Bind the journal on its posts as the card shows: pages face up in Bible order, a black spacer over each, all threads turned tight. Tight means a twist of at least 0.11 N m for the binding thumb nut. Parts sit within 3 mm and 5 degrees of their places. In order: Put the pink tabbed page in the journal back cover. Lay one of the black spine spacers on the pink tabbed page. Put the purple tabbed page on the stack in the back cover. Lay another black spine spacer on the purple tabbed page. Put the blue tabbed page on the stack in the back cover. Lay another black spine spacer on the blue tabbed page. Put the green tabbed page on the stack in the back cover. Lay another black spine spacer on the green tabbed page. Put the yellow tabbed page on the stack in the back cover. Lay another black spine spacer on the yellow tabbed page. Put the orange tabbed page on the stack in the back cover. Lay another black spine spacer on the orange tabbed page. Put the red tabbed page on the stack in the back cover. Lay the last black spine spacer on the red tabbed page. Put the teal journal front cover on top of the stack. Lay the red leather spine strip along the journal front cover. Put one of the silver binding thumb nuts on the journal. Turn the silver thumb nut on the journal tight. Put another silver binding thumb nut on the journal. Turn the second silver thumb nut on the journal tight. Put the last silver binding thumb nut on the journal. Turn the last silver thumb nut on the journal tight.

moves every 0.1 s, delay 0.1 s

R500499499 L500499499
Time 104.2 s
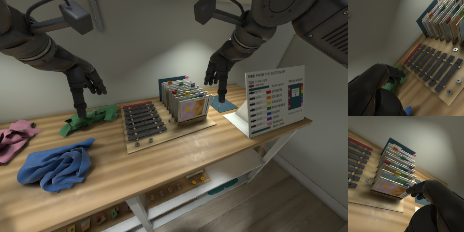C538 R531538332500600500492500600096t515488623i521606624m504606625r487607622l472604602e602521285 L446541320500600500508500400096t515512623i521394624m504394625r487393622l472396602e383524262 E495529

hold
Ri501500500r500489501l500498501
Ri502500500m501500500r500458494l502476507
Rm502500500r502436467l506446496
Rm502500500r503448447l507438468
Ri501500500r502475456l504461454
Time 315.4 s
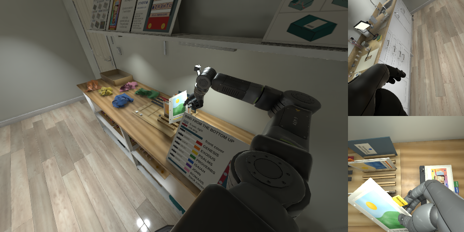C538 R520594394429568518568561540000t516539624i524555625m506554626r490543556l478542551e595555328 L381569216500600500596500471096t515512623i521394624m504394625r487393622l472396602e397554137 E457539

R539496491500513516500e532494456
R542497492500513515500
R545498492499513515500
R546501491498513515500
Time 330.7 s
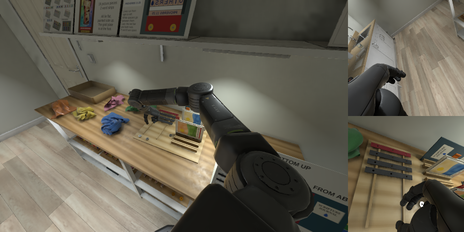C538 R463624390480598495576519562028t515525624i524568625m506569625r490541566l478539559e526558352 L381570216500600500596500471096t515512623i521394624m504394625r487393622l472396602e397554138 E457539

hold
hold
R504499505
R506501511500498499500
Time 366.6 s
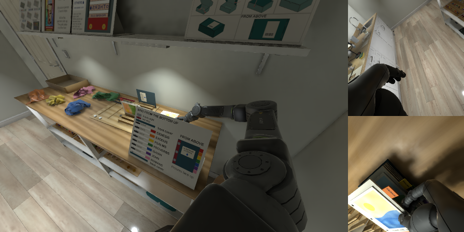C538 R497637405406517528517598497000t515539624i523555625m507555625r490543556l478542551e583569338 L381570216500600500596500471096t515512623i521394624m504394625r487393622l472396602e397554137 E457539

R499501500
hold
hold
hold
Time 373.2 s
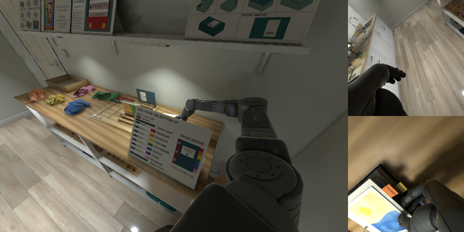C538 R497639405413545521542589481006t515536624i524557625m506557625r490543556l478542551e576568342 L382569216500600500596500471096t515512623i521394624m504394625r487393622l472396602e397554137 E457539

R502501499492500482500m500503499
R504501498492500483500
R507499496493500486500t500498500i500502500m500504500r500499501l500500501
R513490492496500490500t500492500i500508500m500509500r500498504l500498504
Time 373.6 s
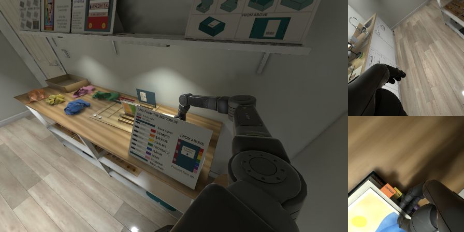C539 R500640403428568514563572471012t515534624i524561625m506561625r490543556l478542551e566567346 L382569216500600500596500471096t515512623i521394624m504394625r487393622l472396602e397554137 E457539

R517480489499498493500i499508500m500507500r500499503l500499503
R506470492502493494500m500504500r500498506l501498505
R490466496505488493500t500497500r500499504l500500503
R475467499506485491500r500500504l500500503
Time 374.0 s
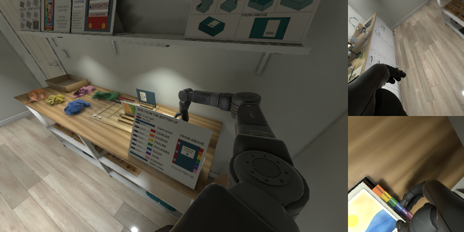C538 R503632401433574510570567476027t515527624i524568625m507568625r490541561l478540555e569564346 L381569216500600500596500471096t515512623i521394624m504394625r487393622l472396602e396554137 E457539

R468469501507484491500r500500502l500500502e473488511
R465469502507484491500r500500502
R466467502508484491500r500500502
R467467501508484491500r500500502l501500501
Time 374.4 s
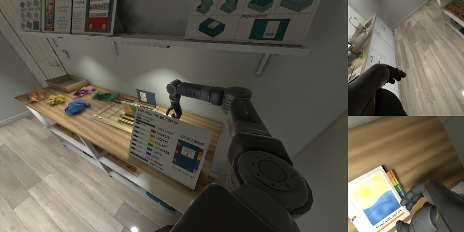C538 R492621401441581504581559498028t515526624i523568625m507568625r490541564l478540558e561561349 L381570216500600500596500471096t515512623i521394624m504394625r487393622l472396602e397554137 E457539

R467466501507484491500
R469468501507485491500r500499501
R470470501507485491500l500499501
R474474500506487493500
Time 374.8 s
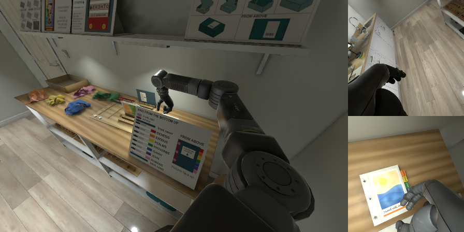C538 R479608401452588500585547522028t515526624i523568625m507568625r490540566l479540559e548556352 L381570216500600500596500471096t515512623i521394624m504394625r487393622l472396602e397554137 E457539

R479477500505490495500
R486483500503495497500
R491488500
R496493500
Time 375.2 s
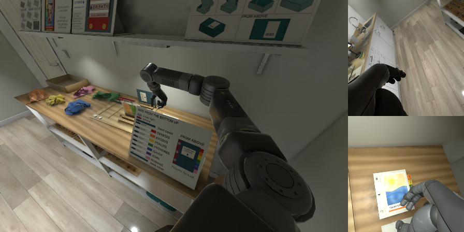C538 R472600401458591500585540535028t515526624i523568625m507568625r490540566l479539560e539552353 L382570216500600500596500471096t515512623i521394624m504394625r487393622l472396602e397554137 E457539

R499497500500499500500e500495499
hold
hold
hold
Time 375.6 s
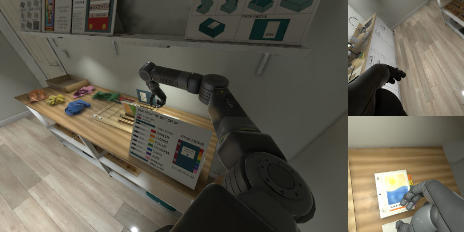C538 R471599401458591500585539536028t515526624i523568625m507568625r490540566l479539560e537550352 L382570216500600500596500471096t515512623i521394624m504394625r487393622l472396602e397554137 E457539

hold
hold
R501499500
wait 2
B502501500
B506502501
B513504501
B520507502
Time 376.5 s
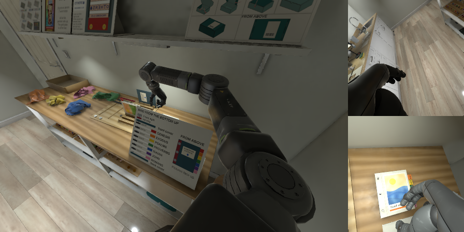C538 R471599401458591500585540536028t515526624i523568625m507568625r490540566l479539560e536550353 L381570216500600500596500471096t515512623i521394624m504394625r487393622l472396602e397554137 E457539

B527510502
B533512503
B538514504
B543515504
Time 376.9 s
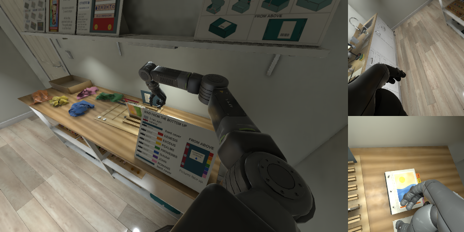C538 R471599402458591500585540536028t515526624i523568625m507568625r490540566l479539560e536550353 L381570216500600500596500471096t515512623i521394624m504394625r487393622l472396602e396554138 E457539

B548517504
B553519505
B556520505
B559521505
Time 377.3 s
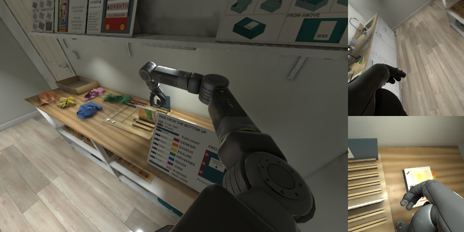C538 R471599401458591500585540536028t515526624i523568625m507568625r490540566l479539560e536550353 L381570216500600500596500471096t515512623i521394624m504394625r487393622l472396602e396554137 E457539

B561522506
B562523506
B563523506
B564523506
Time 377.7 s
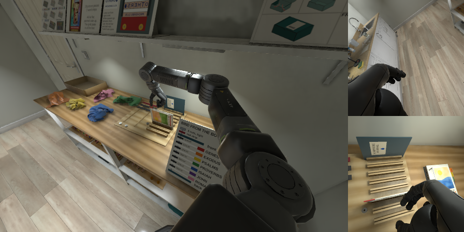C539 R471599401458591500585539536028t515526624i523568625m507568625r490540566l479539560e537550352 L382570216500600500596500471096t515512623i521394624m504394625r487393622l472396602e397554137 E457539

B563523506
B561522506
B559521506
B556520505
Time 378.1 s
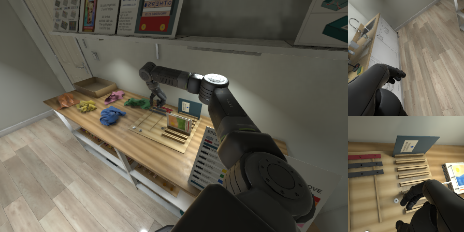C539 R471599401458591500585539536028t515526624i523568625m507568625r490540566l479539560e538550352 L382570216500600500596500471096t515512623i521394624m504394625r487393622l472396602e398554137 E457539

B552519504
B548517504
B543515504
B537514504
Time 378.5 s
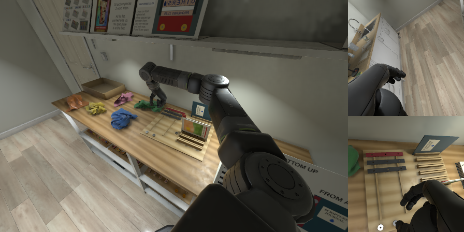C539 R471599401458591500585539536028t515526624i523568625m507568625r490540566l479539560e538550352 L382570216500600500596500471096t515512623i521394624m504394625r487393622l472396602e398554136 E457539

B532512503
B526509503
B520507502
B513505501
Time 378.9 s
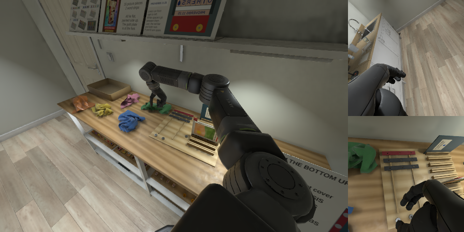C539 R472599401458591500585539536028t515526624i523568625m507568625r490540566l479539560e539550352 L382570216500600500596500471096t515512623i521394624m504394625r487393622l472396602e399554136 E457539

B506502500
hold
hold
hold
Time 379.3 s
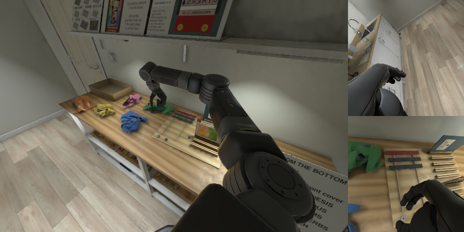C539 R472599401458591500585539536028t515526624i523568625m507568625r490540566l479539560e538550352 L382570216500600500596500471096t515512623i521394624m504394625r487393622l472396602e398554136 E457539

hold
hold
hold
hold
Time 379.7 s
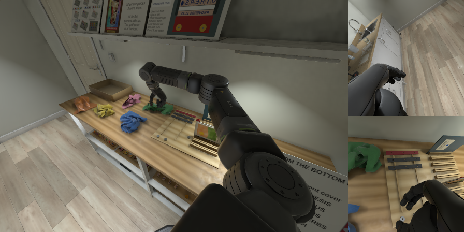C538 R471599401458591500585539536028t515526624i523568625m507568625r490540566l479539560e537550352 L381570216500600500596500471096t515512623i521394624m504394625r487393622l472396602e397554137 E457539

hold
R506502502
R511506506500498499500
R518513512501494496500
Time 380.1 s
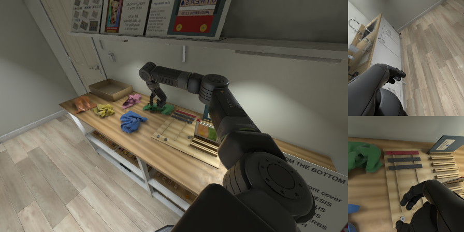C538 R471599402458591500585539536028t515526624i523568625m507568625r490540566l479539560e537550352 L382570216500600500596500471096t515512623i521394624m504394625r487393622l472396602e397554137 E457539

R523519516502490494500
R528524519503487492500
R531526520504485491500
R533528521504484490500
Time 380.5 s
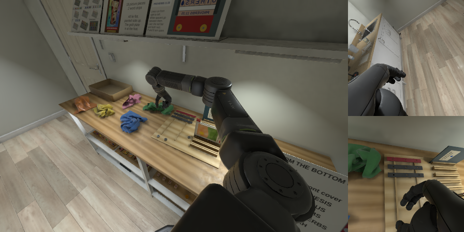C538 R480606407465594497582532547028t515526624i523568625m507568625r490540566l479539560e541553352 L382570216500600500596500471096t515512623i521394624m504394625r487393622l472396602e397554137 E457539

R534529522504484490500
R534530523504484490500e514508498
R533529522504483491500e514507498
R533528522504484491500e512507498
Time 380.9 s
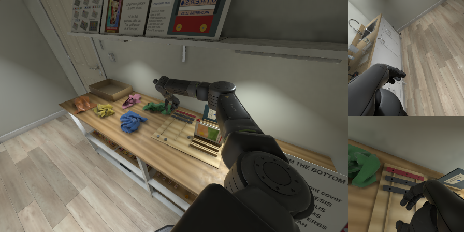C538 R494618416479598496573519566028t515526624i523568625m507568625r490540566l479539560e547557352 L381570216500600500596500471096t515512623i521394624m504394625r487393622l472396602e397554137 E457539

R532527521504484490500
R531529520504485490500
R528530518504486491500
R520530513503490494500
